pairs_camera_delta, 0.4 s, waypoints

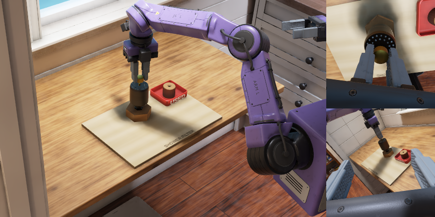R 402 -248 1708, -99 13 -8, -12 -37 92, 94. L -72 -100 1681, -5 80 60, 92 -19 34, 23. Base. Camera 1095, 5 -80 -60

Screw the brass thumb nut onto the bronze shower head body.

R: position x=+0 y=+0 z=+0 | L: position x=-1 y=+10 z=+7 grip=-10 | base forward=+0 left=+0 turn_left=+0.0
